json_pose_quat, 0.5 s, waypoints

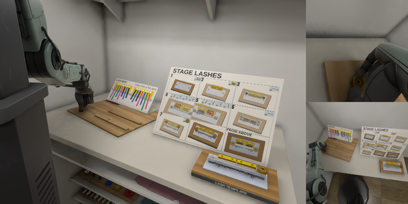R 635 25 6, 3 0 -100, 100 3 3, 9, tips 23 35 128, 24 75 130, 8 52 84, -13 49 74. Base. Camera -353 -258 384, 94 -8 -32, -8 -100 3
{"arm": {"position": [0.635, 0.025, 0.006], "rotation": [0.011, 0.695, 0.719, 0.012], "gripper": 0.009, "thumb": [0.023, 0.035, 0.128], "index": [0.024, 0.075, 0.130], "middle": [0.008, 0.052, 0.084], "ring": [-0.013, 0.049, 0.074]}, "base": [0.000, 0.000, 0.000]}

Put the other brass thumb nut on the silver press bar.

{"arm": {"position": [0.635, 0.025, 0.018], "gripper": 0.000, "thumb": [0.022, 0.042, 0.126], "index": [0.025, 0.068, 0.127], "middle": [0.008, 0.052, 0.077], "ring": [-0.013, 0.050, 0.069]}}
